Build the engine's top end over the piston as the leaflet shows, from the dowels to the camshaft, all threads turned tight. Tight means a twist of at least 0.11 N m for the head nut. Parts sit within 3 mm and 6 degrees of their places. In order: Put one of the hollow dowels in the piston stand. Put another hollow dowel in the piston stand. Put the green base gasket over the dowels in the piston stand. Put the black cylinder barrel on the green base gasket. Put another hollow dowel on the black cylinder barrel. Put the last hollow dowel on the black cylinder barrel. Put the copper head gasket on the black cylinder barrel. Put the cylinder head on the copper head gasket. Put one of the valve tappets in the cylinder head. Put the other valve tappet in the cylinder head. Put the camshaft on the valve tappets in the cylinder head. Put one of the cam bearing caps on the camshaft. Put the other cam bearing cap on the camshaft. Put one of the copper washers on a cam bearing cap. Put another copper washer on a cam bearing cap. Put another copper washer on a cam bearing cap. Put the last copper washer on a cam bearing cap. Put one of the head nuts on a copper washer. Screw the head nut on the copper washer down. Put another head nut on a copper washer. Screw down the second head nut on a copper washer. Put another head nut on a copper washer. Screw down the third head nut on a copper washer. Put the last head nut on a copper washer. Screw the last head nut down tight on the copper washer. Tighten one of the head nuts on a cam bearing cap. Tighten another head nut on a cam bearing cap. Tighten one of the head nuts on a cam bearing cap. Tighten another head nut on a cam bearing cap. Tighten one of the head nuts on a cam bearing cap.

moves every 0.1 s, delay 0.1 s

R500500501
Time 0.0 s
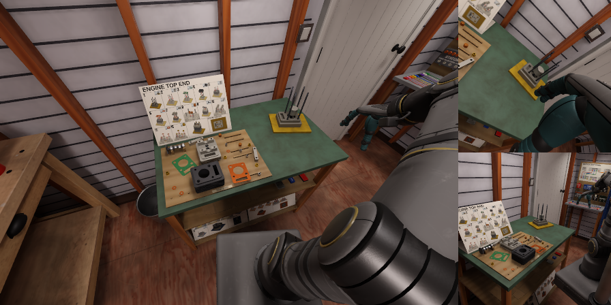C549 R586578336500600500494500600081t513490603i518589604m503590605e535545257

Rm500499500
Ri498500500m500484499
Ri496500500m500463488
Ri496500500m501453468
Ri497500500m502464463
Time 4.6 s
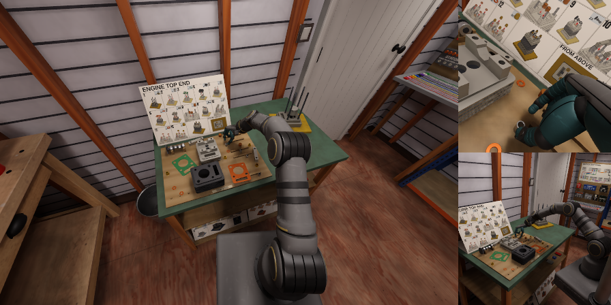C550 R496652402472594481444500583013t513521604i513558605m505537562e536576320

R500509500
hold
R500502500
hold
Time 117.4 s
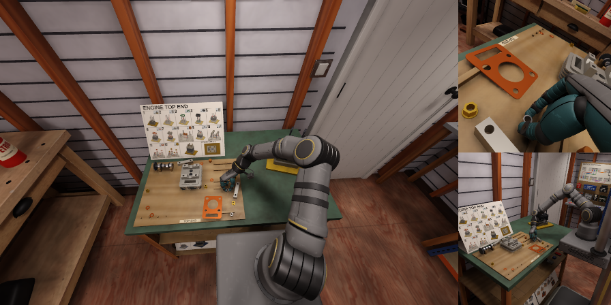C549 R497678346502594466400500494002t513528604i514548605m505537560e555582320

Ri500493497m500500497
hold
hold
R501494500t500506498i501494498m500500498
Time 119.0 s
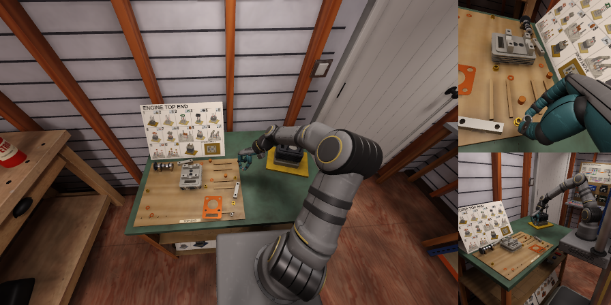C549 R517651362489592463423515562002t513528604i514549605m505538554e556560302

R542466530497543498500
R541469528500543500500
R541472527502543500500
R540475527504543500500
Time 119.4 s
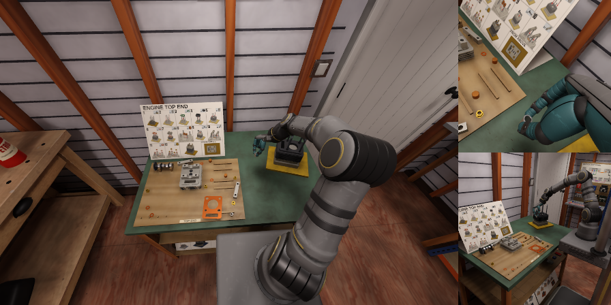C549 R531639373474592469465521591002t513528604i514548605m505538555e553555295

R538477526505543500500
R536479526506543499500
R535481525507543498500
R533482523507543497500
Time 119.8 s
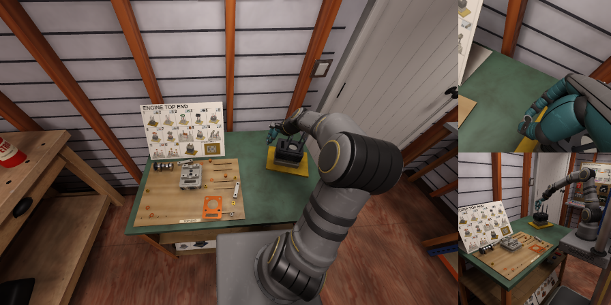C549 R545631383463593491516516598002t513528604i514548605m505538555e549551290

R532483520507543496500
R532483514507543494500
R534483508507542493500
R534483500506541493500
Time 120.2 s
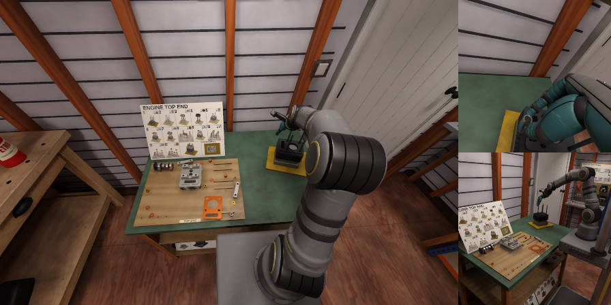C549 R556625390469594516563507577002t513528604i514548605m505538555e541550290

R533484493505538493500
R528488488503533494500
R521493485502526495500
R513503488500517497500
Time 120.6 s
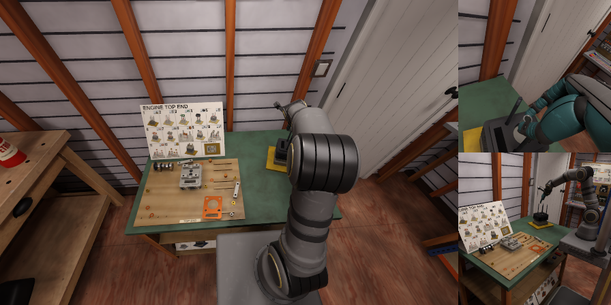C549 R568619390487594533591498541002t513528604i514548605m505538555e533550289

R507510493
R503511498
R501507500t502506498i500495498
hold
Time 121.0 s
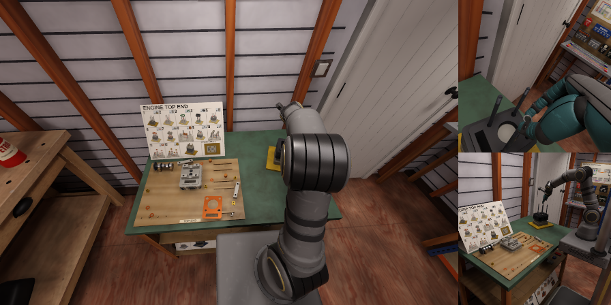C549 R572621386495594534596495527002t513528604i514548605m505538555e531550290

hold
hold
R500502501500501499500
R499504501
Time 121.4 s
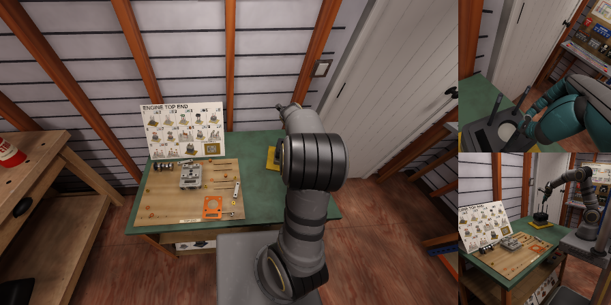C549 R572621386495594534596495528002t515529604i513549605m505538555e531550290

R499505501
R500506500
R501505500
R500505500t500505499
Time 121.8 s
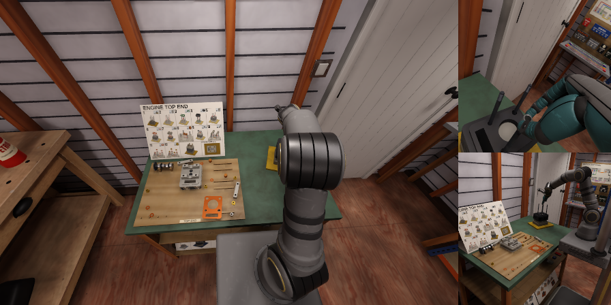C549 R572623387496594534596494527002t515529604i513549605m505538555e530551291

R500503500
hold
hold
hold
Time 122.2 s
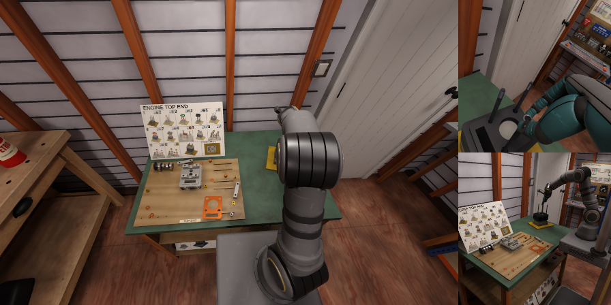C549 R572624386496594534596494527002t514528604i513549605m505538555e530551292

R501509501
R500518501
R500529500t499505498
R500534500
R501536500
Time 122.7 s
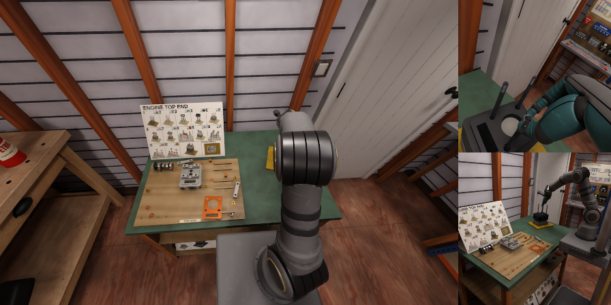C549 R571630387496594534596494527002t514529604i513549605m505538555e529552294

R501535500
R501529500
R501523500
R500518500
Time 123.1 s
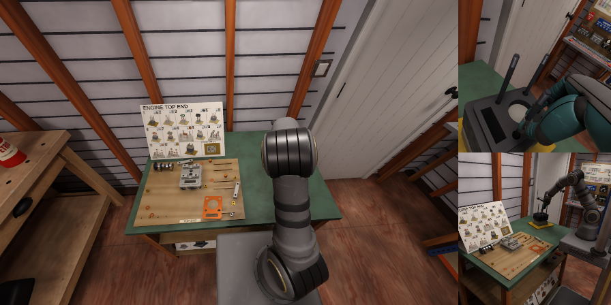C549 R572642387496594534596494527002t513528604i513549605m505538555e525557300

R500514500
R500509501
R501505502
R500502501
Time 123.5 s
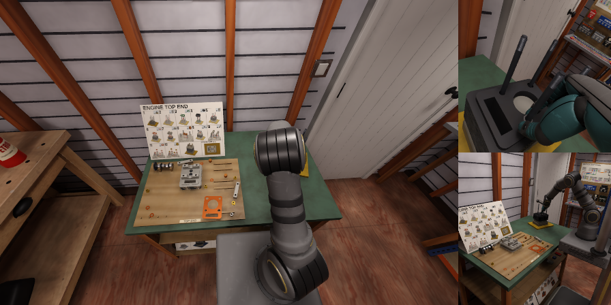C549 R572647387496594534596494527002t513528604i513549605m505538555e523559303

R499501500
R499501499
R500501498
hold
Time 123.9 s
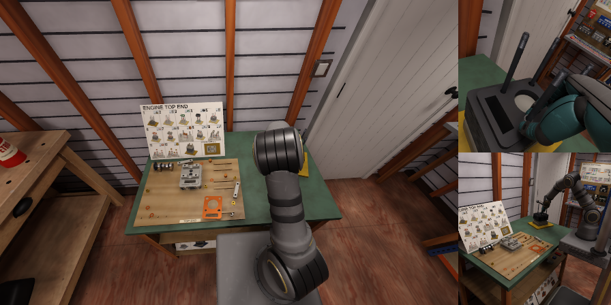C549 R571648387496594534596494527002t513529604i513549605m505538555e523560304

R502500499
R502501500
R502501501
hold
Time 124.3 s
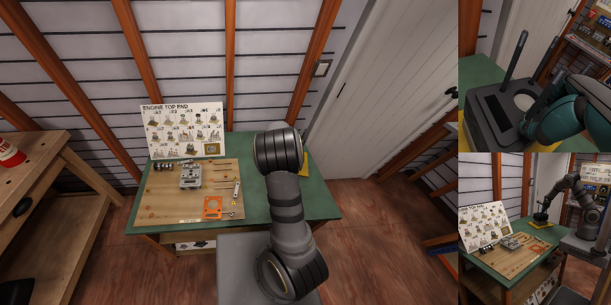C549 R572648386496594534596494527002t513529604i513549605m505538555e523560303

R500500501
hold
hold
R500500500
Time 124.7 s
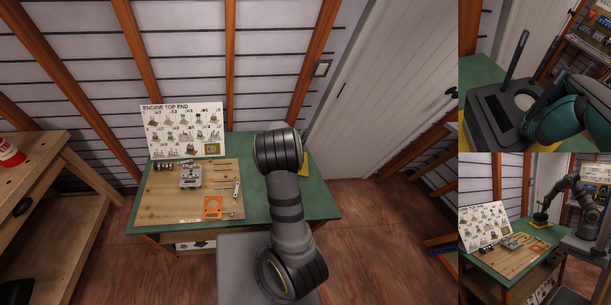C549 R572648387496594534596494527002t513528604i513549605m505538555e523560304

Rt500504499i501496499
Rt500501500i500499500
Rt500499500i500501500
Rt500499500i500501500
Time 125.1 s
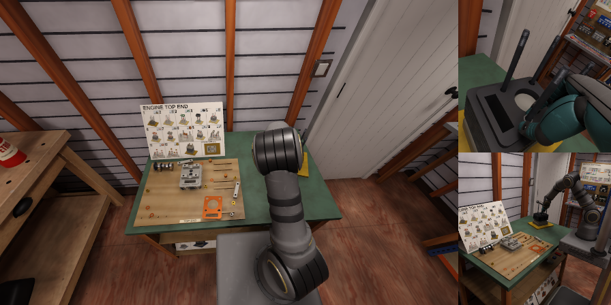C549 R571648387496594534596494527003t513528604i513549605m505538555e523560304

Rt500498500i500502500
Rt500497500i499502500
Ri499503500
Ri500504500m500499502
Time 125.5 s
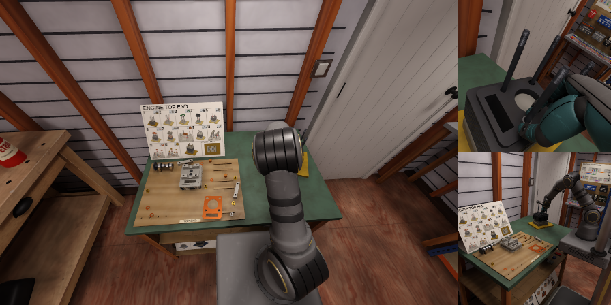C549 R571648387496594534596494527006t513526604i513551605m505538555e523560304

Ri500503500m500499504
Rt500499500i500502500m500500503
R501499500m500501503
R501495500m500501503
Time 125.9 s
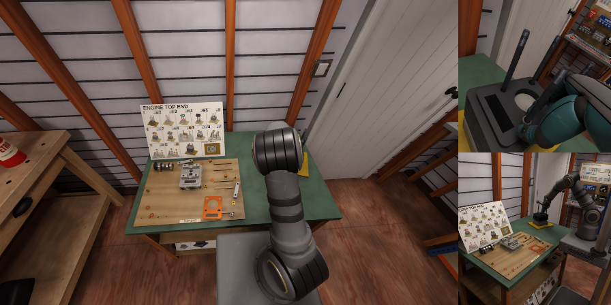C549 R571648387496594534596494527009t513524604i513555605m505537558e523560304

R501489500m500500502
R501484498m500500502
R502480496
R502479494m500500501
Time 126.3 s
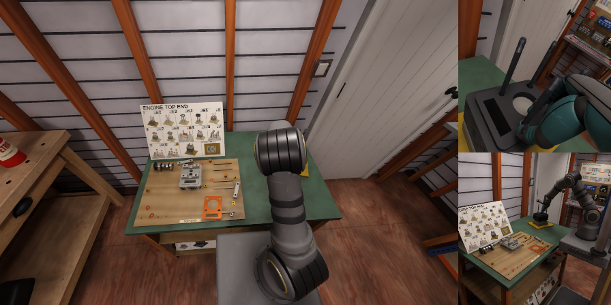C549 R572645386496594534596494527010t513524604i513555605m506537561e524558302

R502480494
R502487496m500499501
hold
hold
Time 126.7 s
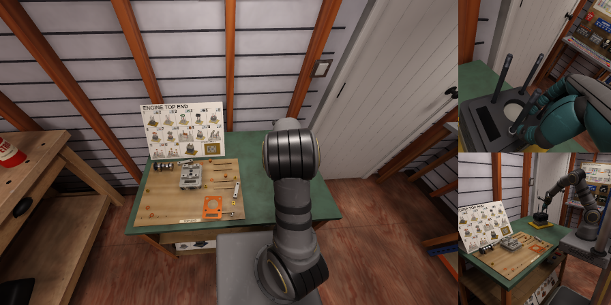C549 R572639385496594534596494527010t513524604i513555605m506537562e526555297

hold
R500492500
R500483500
R500471500
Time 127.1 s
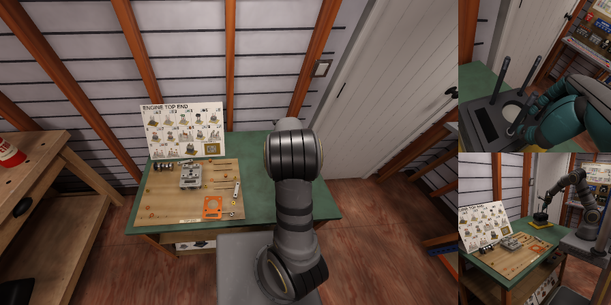C549 R572637384496594534596494527010t513524604i513555605m506537562e526554297

R501463500
R501460501
R500462501
R500469501
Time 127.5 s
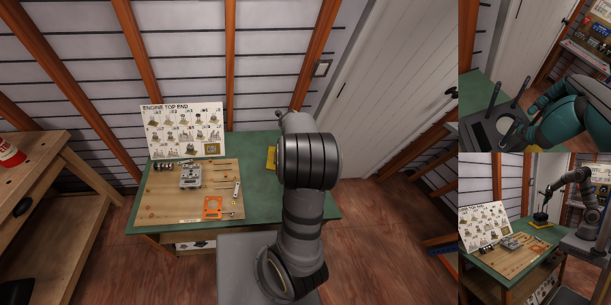C549 R572625384496594534596494527010t513524604i513555605m506537562e529551291

R500477500
R501487500
hold
hold
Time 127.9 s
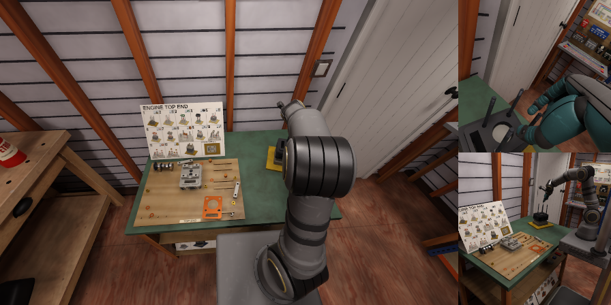C549 R572617384496594534596494527010t513524604i513555605m506537562e531549287

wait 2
R500500500
B500497500
B500488500
B500475500
B500462500
